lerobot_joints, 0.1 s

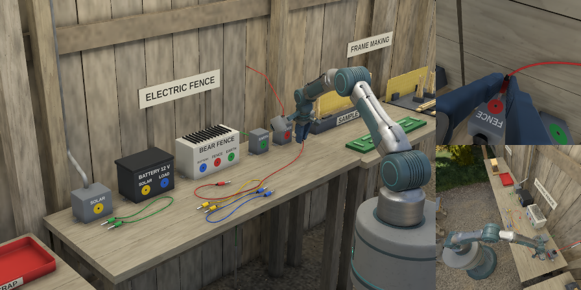R joints 44 54 67 -9 42 -16, 566 -549 54, 14 -27 -95, 39 90 -20, 11. Torso joints 166. Base. Camera -157 1835 1111, 39 -83 -40, -90 -43 0
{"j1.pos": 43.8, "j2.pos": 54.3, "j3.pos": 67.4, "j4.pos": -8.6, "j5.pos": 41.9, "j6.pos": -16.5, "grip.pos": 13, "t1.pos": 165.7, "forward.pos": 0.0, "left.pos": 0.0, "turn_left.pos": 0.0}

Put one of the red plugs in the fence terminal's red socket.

{"j1.pos": 43.9, "j2.pos": 55.3, "j3.pos": 66.4, "j4.pos": -9.2, "j5.pos": 40.7, "j6.pos": -17.2, "grip.pos": 7, "t1.pos": 165.8, "forward.pos": 0.0, "left.pos": 0.0, "turn_left.pos": 0.0}
